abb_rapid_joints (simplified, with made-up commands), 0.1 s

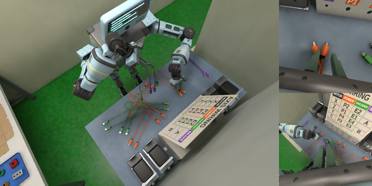R joints 139 31 -57 97 105 -96 27, 434 -80 546, 40 47 -79, 77 -64 0, 6. L joints 95 45 -90 113 47 -71 68, 533 180 54, 48 -6 -87, -13 -99 0, 30. Torso joints 440. Base. Camera 807 -381 1198, -37 23 -90, 64 76 -7
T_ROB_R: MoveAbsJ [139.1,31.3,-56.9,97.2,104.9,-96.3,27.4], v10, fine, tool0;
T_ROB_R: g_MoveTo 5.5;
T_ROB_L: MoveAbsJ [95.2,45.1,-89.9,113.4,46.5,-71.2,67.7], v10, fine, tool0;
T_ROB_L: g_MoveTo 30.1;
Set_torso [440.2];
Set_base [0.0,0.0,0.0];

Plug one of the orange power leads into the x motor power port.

T_ROB_R: MoveAbsJ [139.2,31.3,-56.9,97.2,104.9,-96.3,27.5], v10, fine, tool0;
T_ROB_R: g_MoveTo 0.2;
T_ROB_L: MoveAbsJ [97.4,41.4,-88.9,105.0,57.8,-72.9,59.5], v400, fine, tool0;
T_ROB_L: g_MoveTo 20.6;
